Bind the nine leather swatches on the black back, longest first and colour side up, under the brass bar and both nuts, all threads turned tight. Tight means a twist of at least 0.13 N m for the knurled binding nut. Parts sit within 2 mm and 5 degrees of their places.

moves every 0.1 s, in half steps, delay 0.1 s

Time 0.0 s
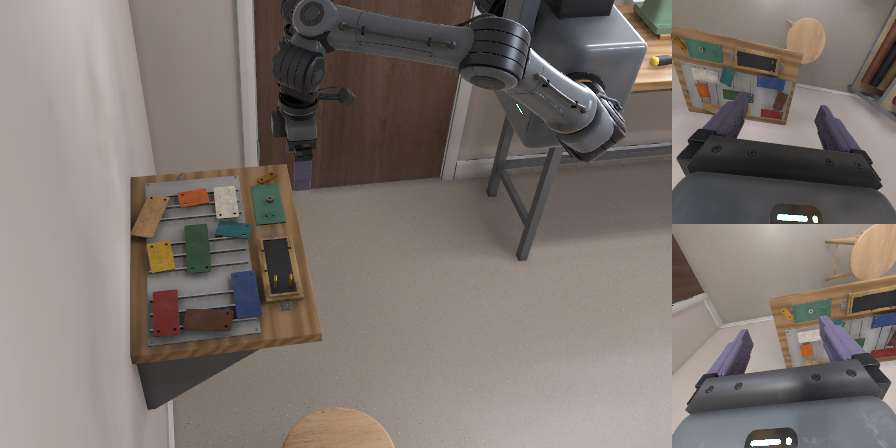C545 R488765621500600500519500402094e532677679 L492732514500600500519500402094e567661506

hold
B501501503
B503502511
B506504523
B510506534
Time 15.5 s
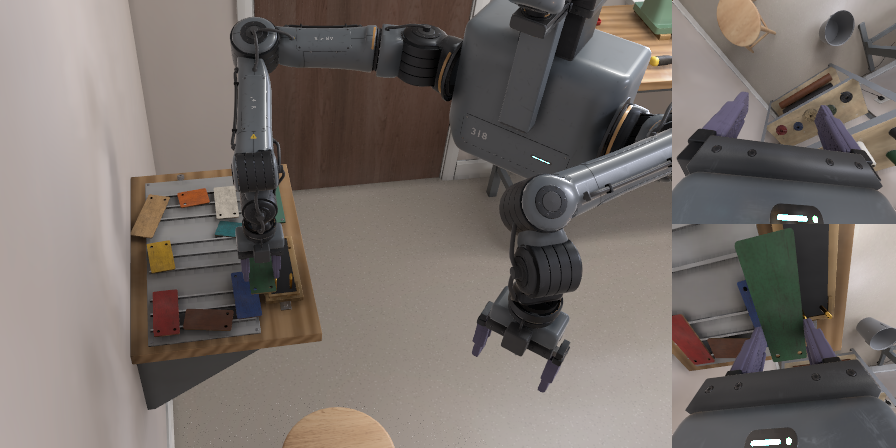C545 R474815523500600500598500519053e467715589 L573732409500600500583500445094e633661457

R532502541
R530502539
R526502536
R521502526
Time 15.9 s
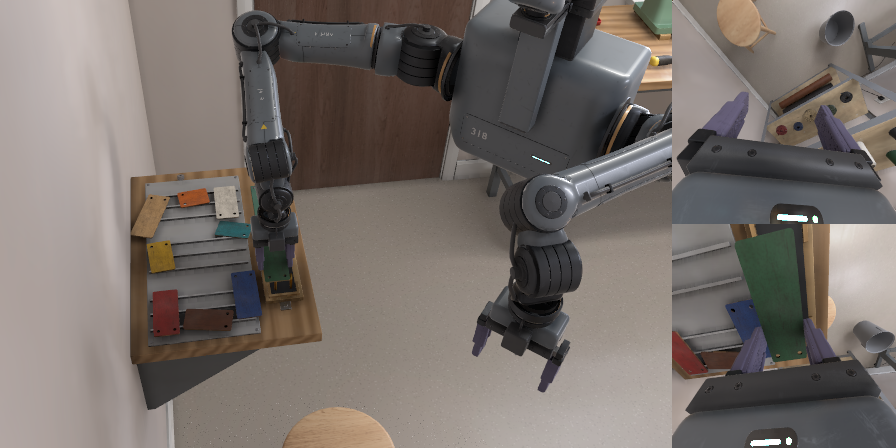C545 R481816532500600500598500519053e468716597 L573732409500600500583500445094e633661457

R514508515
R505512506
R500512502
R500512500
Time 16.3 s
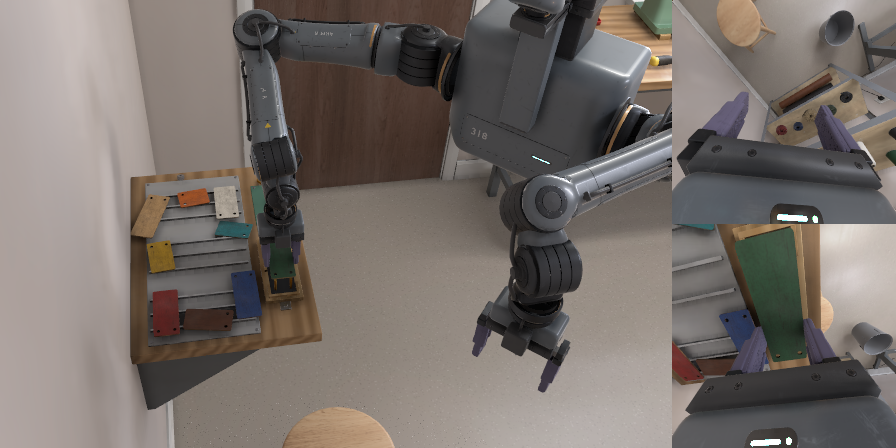C545 R482818534500600500598500518053e468717598 L573732409500600500583500445094e633661457

R500520500
R500528500e499506488
R500530500e499504488
R500530498
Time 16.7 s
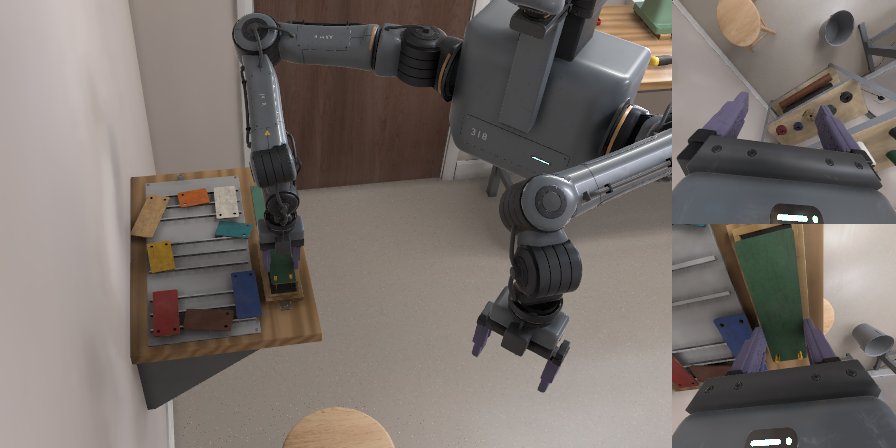C545 R482823534500600500598500519053e467718596 L573732409500600500583500445094e632661458

R500530500
R500530500
R500520500
R500508500
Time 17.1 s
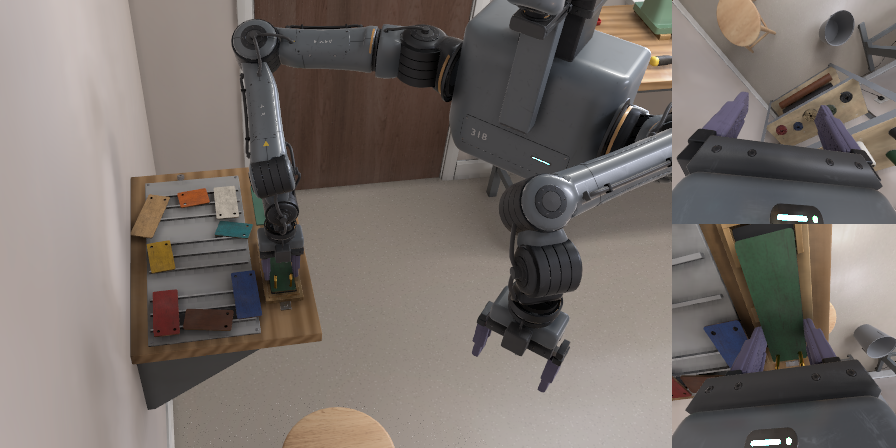C545 R482829533500600500598500519053e467721594 L573732409500600500583500445094e632661458

hold
hold
hold
R500500500500500500510
R500500500500500500509
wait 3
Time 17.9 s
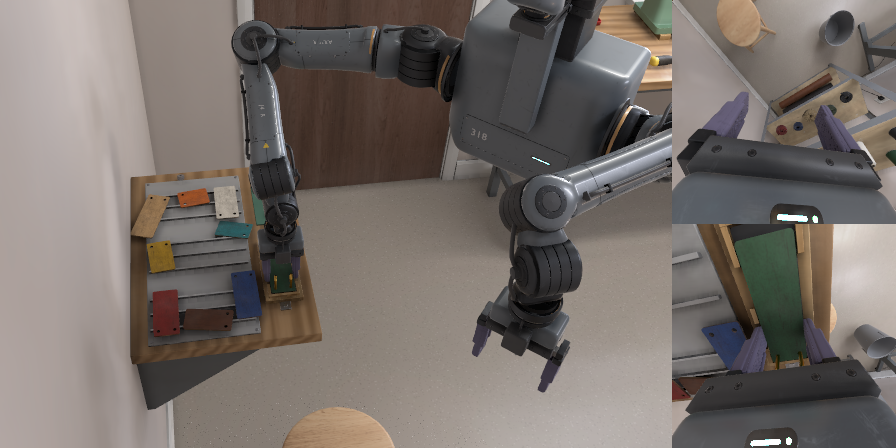C545 R482829533500600500598500519063e467721594 L573732409500600500583500445094e632661458

hold
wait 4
R500486500
R496470502
R477460514
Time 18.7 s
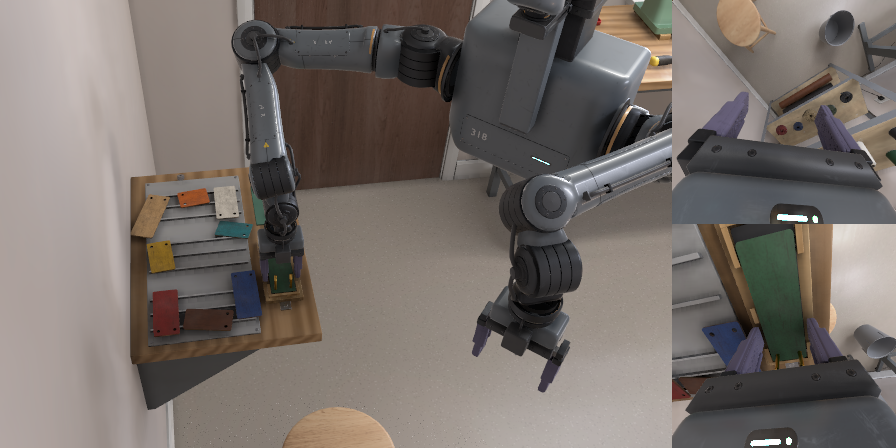C545 R482827534500600500598500519062e467720596 L573732409500600500583500445094e632661458

R457458529500502500503
R430470545500506500500
R413486557500510500500
R408496562500510500500
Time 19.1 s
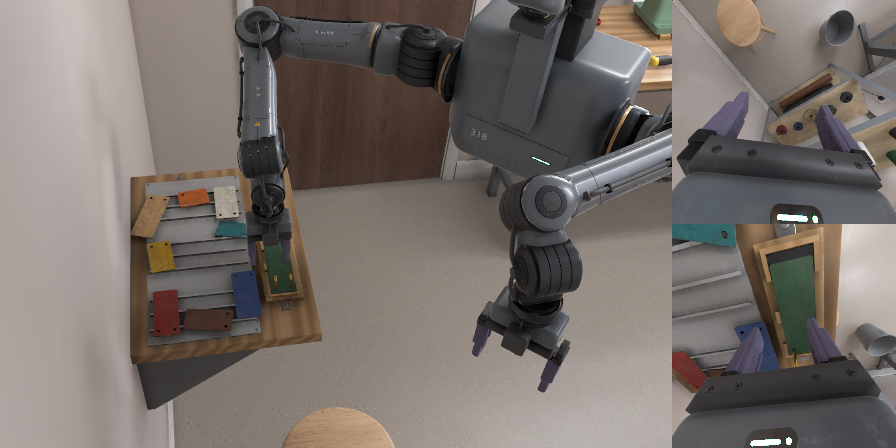C545 R468820543500600500599500514065e470718609 L573732409500600500583500445094e632661458

R408500562502512500500
R408504560502512502500
R406504560500512502500e507498525
R406504562500514502500e508496519
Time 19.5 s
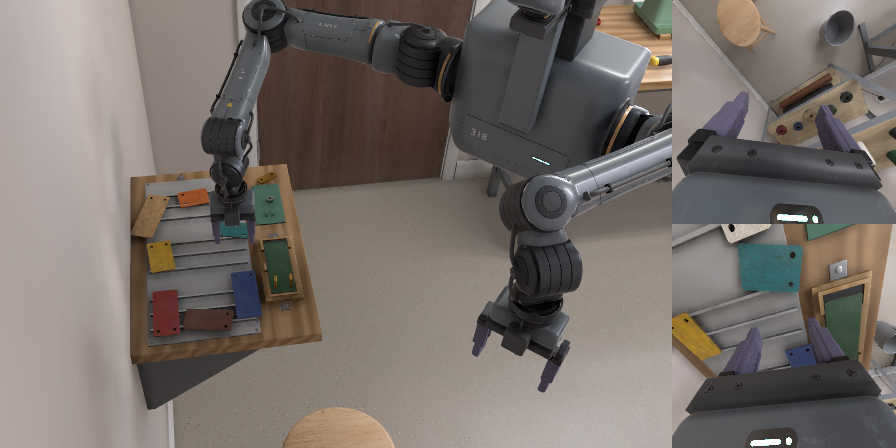C545 R447820556500600500600500506065e472718617 L573732409500600500583500445094e632661458

R408502560500514502500e503498510
R408502560500514502500
R408504560500514502500
R408504560500514500500
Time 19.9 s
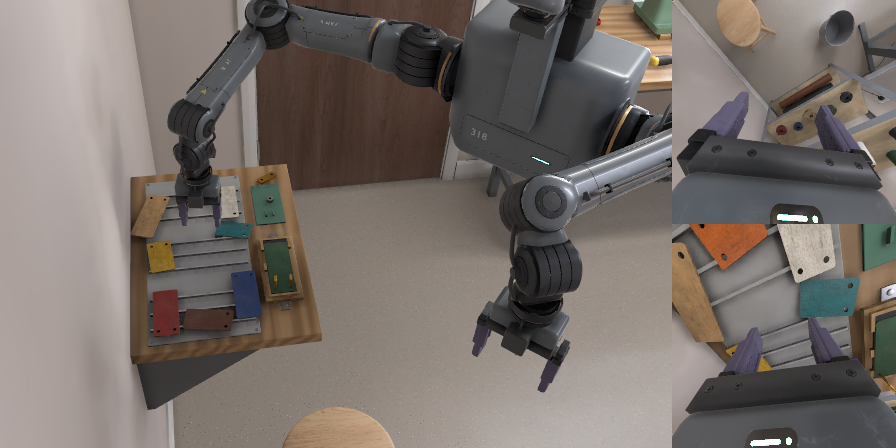C545 R427821570499600500600501495065e472718617 L573732409500600500583500445094e632661458

R408504560500512500500
R413502557500510502500
R423502552500508502500
R442502538
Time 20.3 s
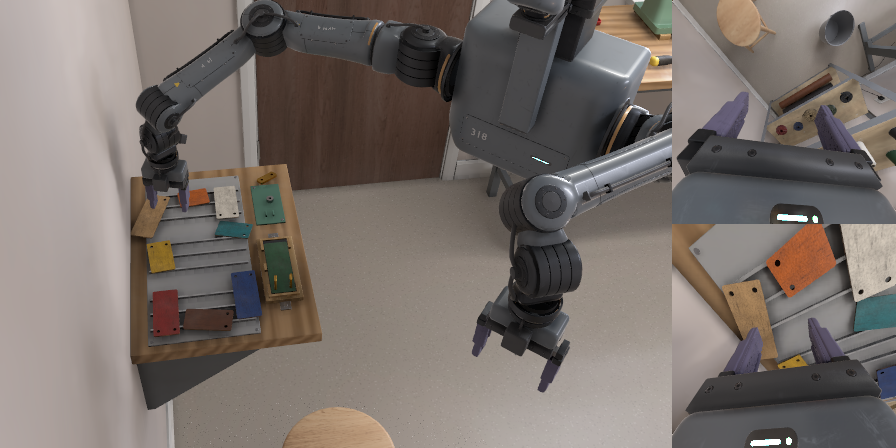C545 R410821581500600500599500487065e470720609 L573732409500600500583500445094e632661458

R462500522502502502500
R481500510
R492500505
hold
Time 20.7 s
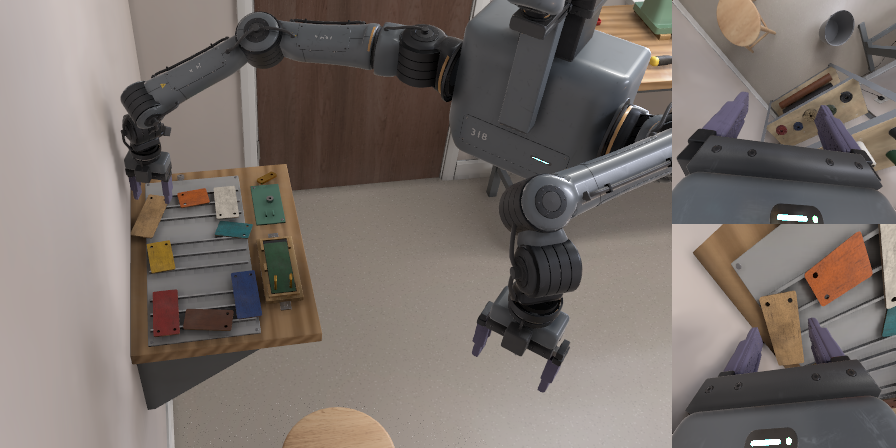C545 R402821585499600501599501486065e469721604 L573732409500600500583500445094e632661458

hold
hold
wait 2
R500514502
R500528504500500498500
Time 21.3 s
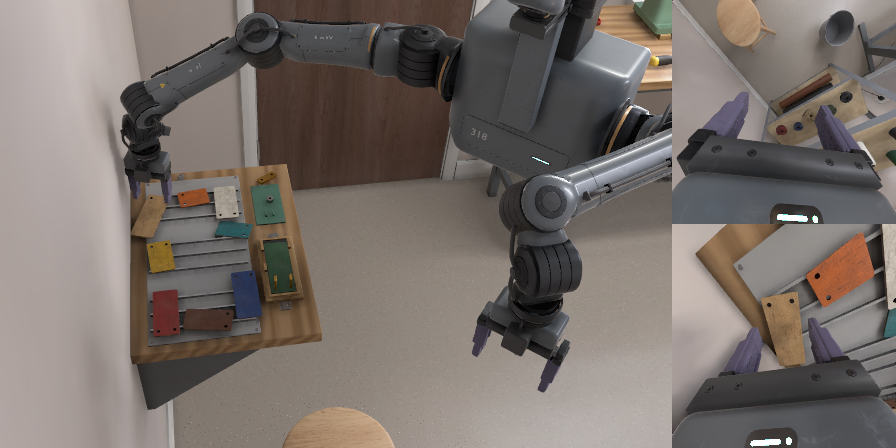C545 R402822585499600501599501486065e469722603 L573732409500600500583500445094e632661458

R500534504
R500534500
R500526500498502500500
R500516500
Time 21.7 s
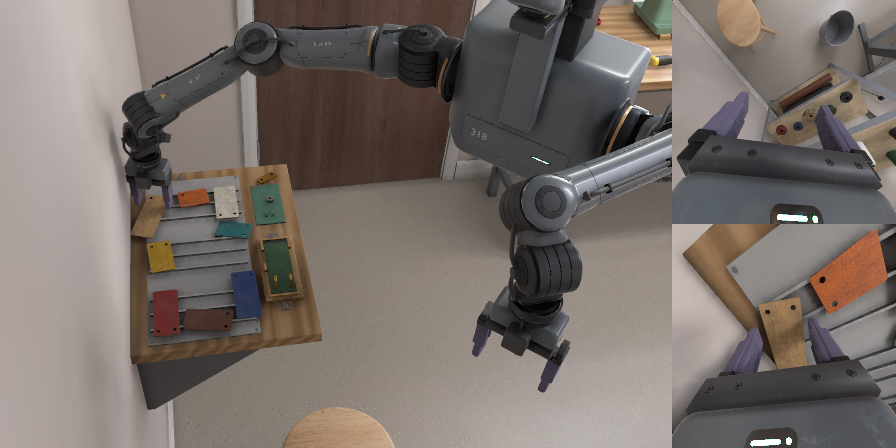C545 R402829586500600500599500486065e469726600 L573732409500600500583500445094e632661458

R500506502500500500500
R500502500
hold
R500500500500500500485
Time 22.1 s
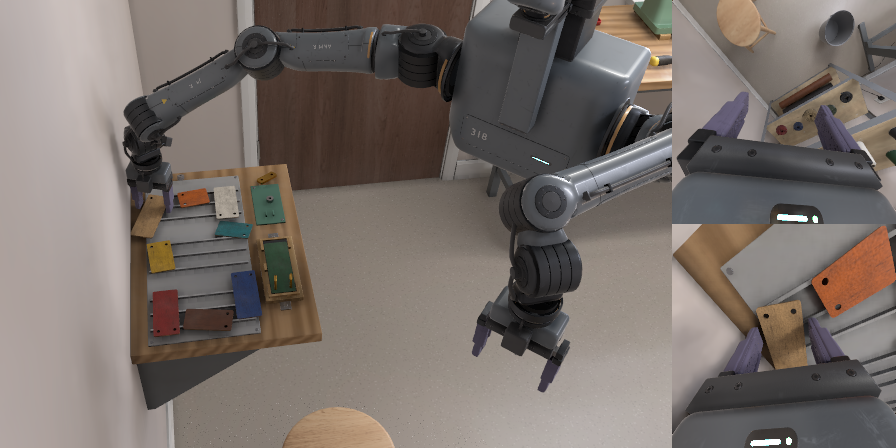C545 R402830586500600500599500485065e469727600 L573732409500600500583500445094e632661458

hold
hold
hold
hold
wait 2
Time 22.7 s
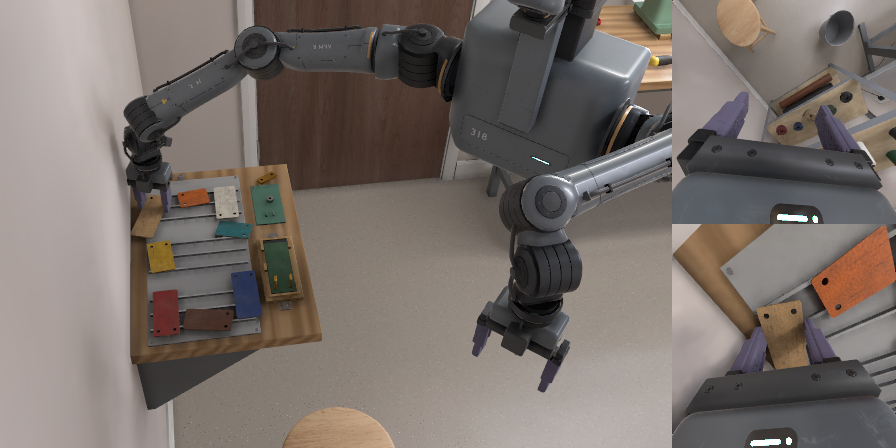C545 R402830586500600500599500485053e469727600 L573732409500600500583500445094e632661458

R500500500500500500496
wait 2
R500484500
R502468498500498500500
R517454488500490500500
R538452474500478500500
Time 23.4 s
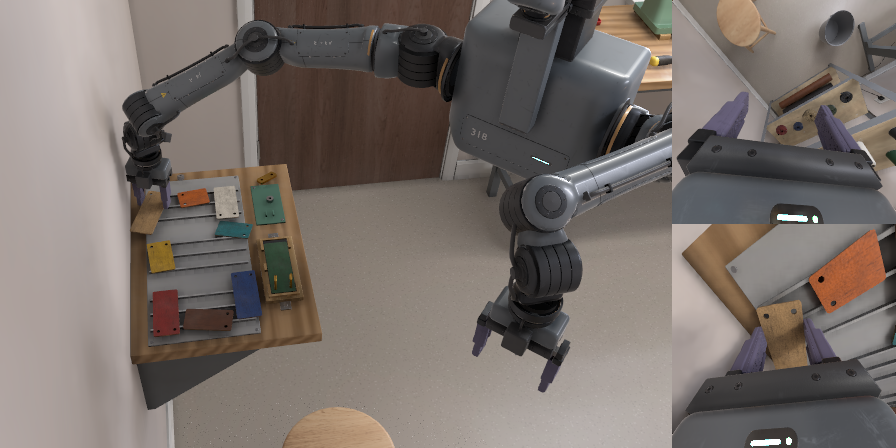C545 R404824585500600500599500489053e469723604 L573732409500600500583500445094e632661458

R556464462500456500500
R566478455500438498500
R568488455500428498500
R564494455500424500500
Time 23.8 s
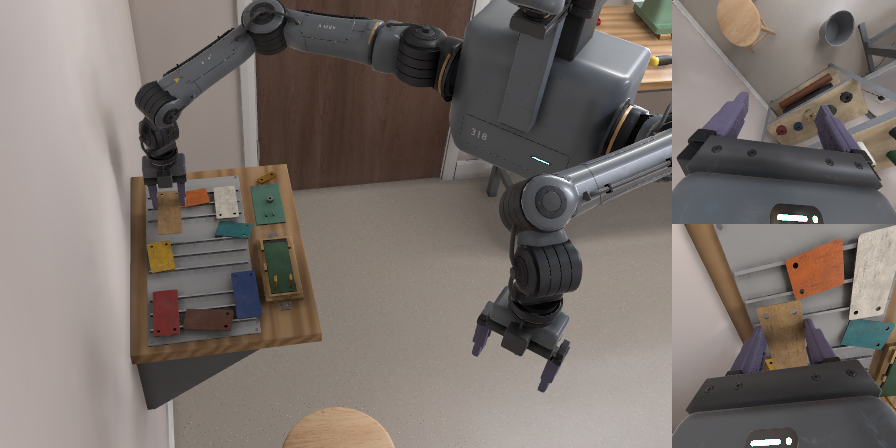C545 R417818576500600500595500531053e472718615 L573732409500600500583500445094e632661458

R562498457500422500500
R560498460500420498500
R558498460500418498500
R556498460500418498500
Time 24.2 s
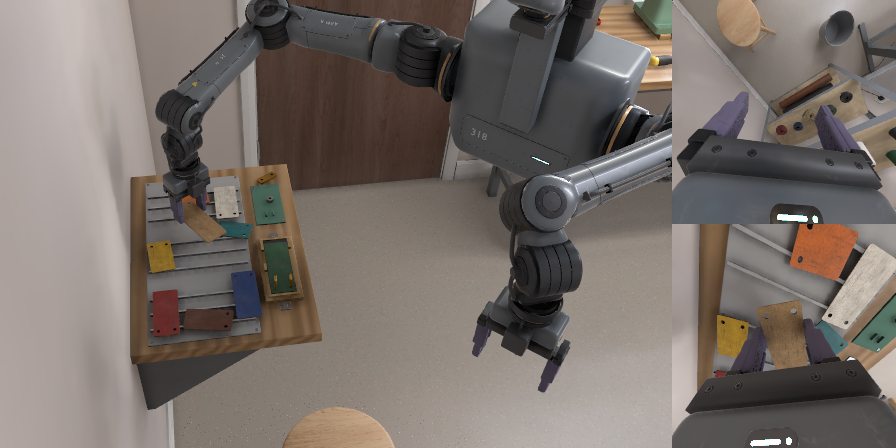C545 R432818565500600500553500585053e473718618 L573732409500600500583500445094e632661458

R554498462500418500500e498494500
R554498462500416500500e498492498
R552498462500416500500e497494494
R552498462500416498500e497496490
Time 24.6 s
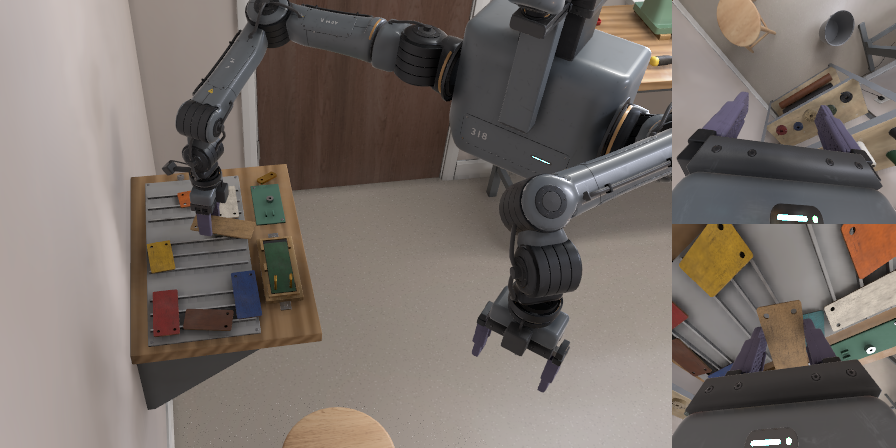C545 R443817558499600500500500600053e473717618 L573732409500600500583500445094e632661458

R555498464500416498500e495496486
R555498464500416500500
R554498462500416500500
R554498460500418498500
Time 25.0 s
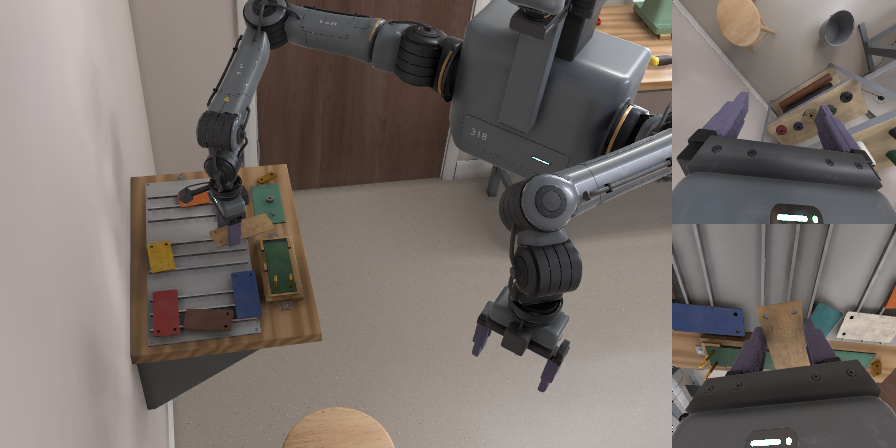C545 R455817550499600500439499579053e471716614 L573732409500600500583500445094e632661458

R558498460500418498500
R560498460500420498500
R562498457500422500500e492488459
R562496455500424500500
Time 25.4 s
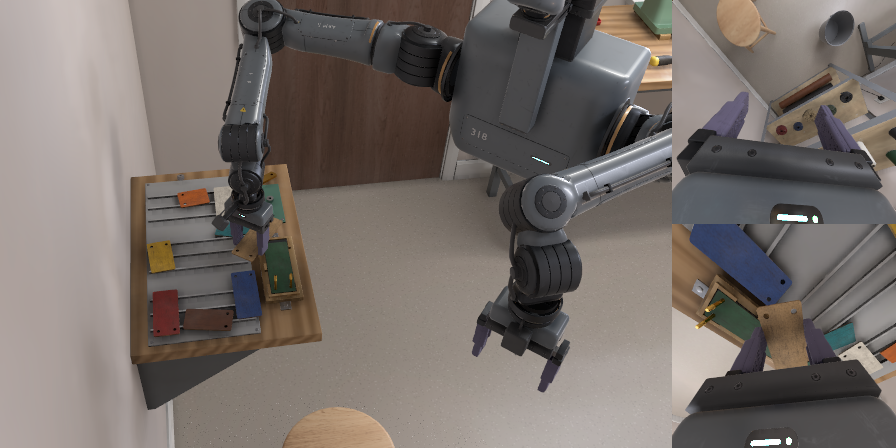C545 R468817541500600500404500530053e469715607 L573732409500600500583500445094e632661458

R562496455500432498500
R560498460500442498500
R547500469500460500500
R530500479500476500500
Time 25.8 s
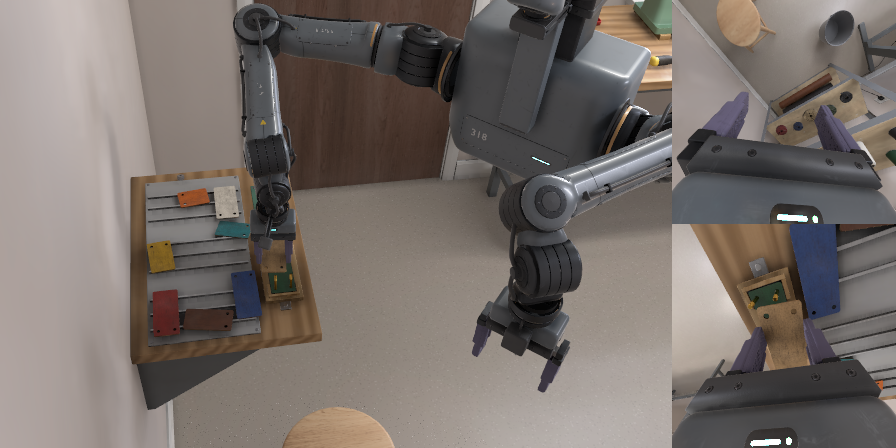C545 R481816532500600500401500486053e467714596 L573732409500600500583500445094e632661458

R515498488
R508498495500496500500
R502500500
hold
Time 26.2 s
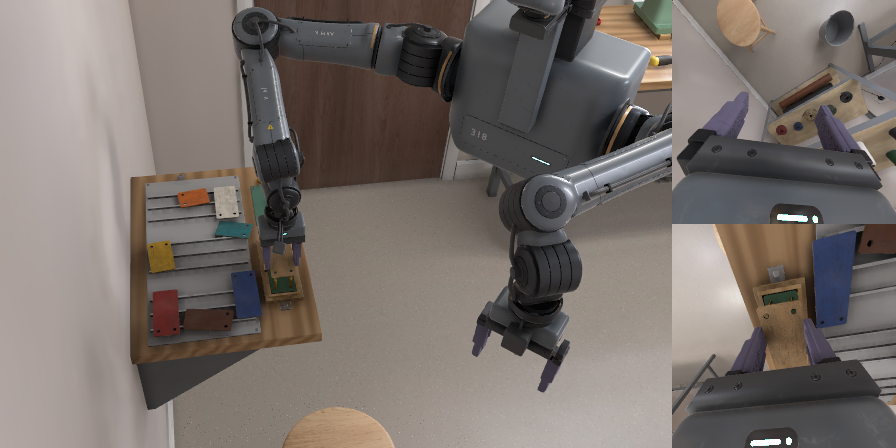C545 R483816531500600500402500481053e467713594 L573732409500600500583500445094e632661458

hold
R500504500
R500510500
R500512500
R500512500
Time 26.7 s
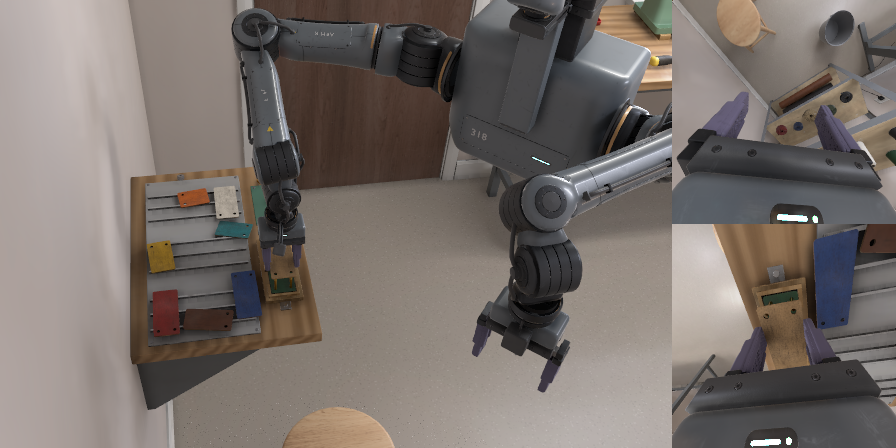C545 R483818531500600500402500481053e467714593 L573732409500600500583500445094e632661458

R500518500
R500526500
R500528500
R500528500
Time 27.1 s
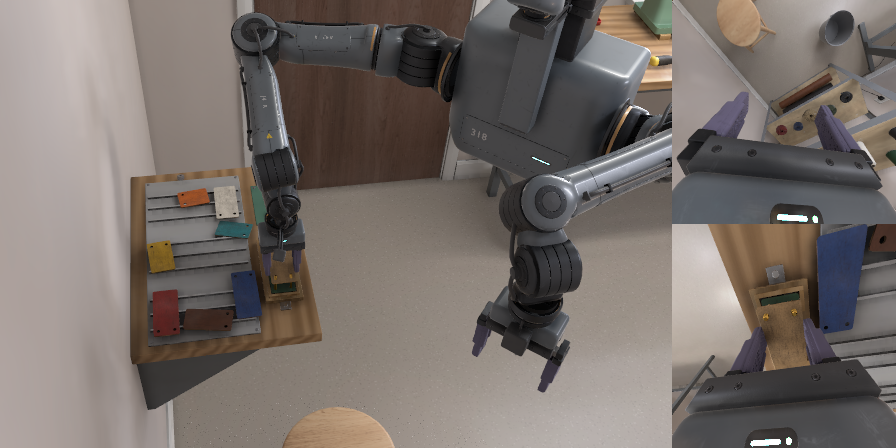C545 R483822531500600500402500481054e467716592 L573732409500600500583500445094e632661458

R500532502500500500500
R500528500
R500516500e500514502
R500508500
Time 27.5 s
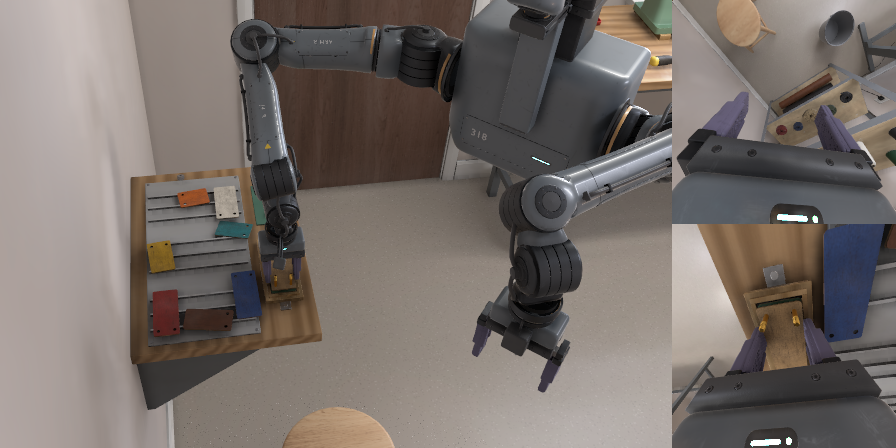C545 R483828531500600501402500481053e467719591 L573732409500600500583500445094e632661458

R500504500
hold
hold
R500502500498500498510
R500502500498500498509
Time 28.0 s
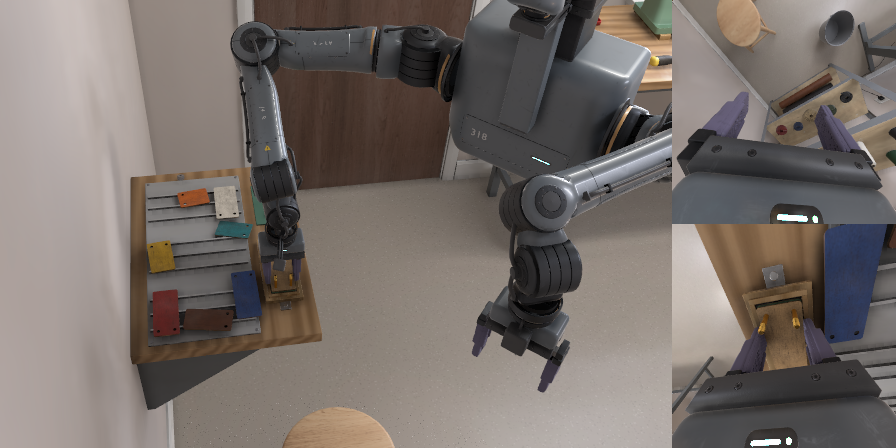C545 R483828531501600501402501481053e467719591 L573732409500600500583500444094e632661458

hold
hold
hold
hold
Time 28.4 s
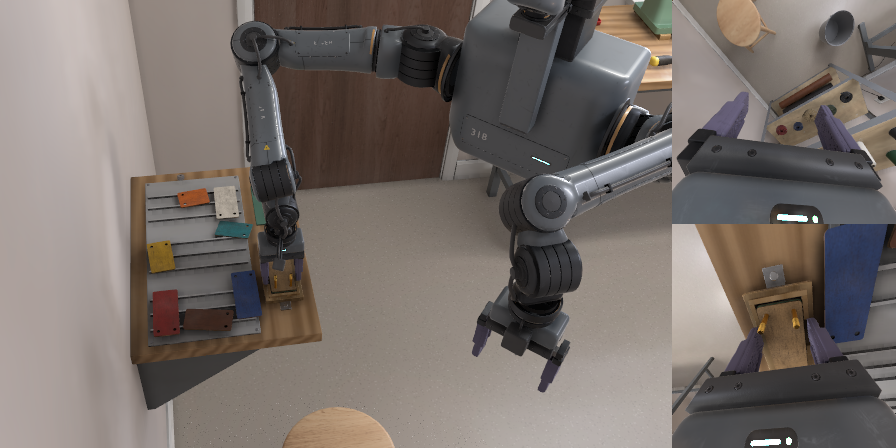C545 R483829531501600500402501481062e467720591 L573732409500600500583500445094e632661458

hold
hold
R500488500
R500472500
R498452500
